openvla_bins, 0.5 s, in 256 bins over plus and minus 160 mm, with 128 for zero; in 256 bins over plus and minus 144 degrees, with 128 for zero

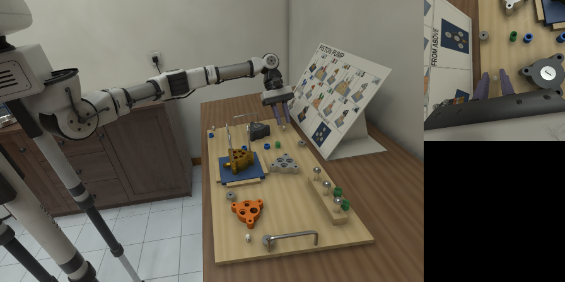R 269 -76 894, 24 97 -5, -97 24 -5, 23. Base. Camera 504, -17 -84 -52

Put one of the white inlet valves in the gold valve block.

131 134 133 128 128 128 54 128 128 128
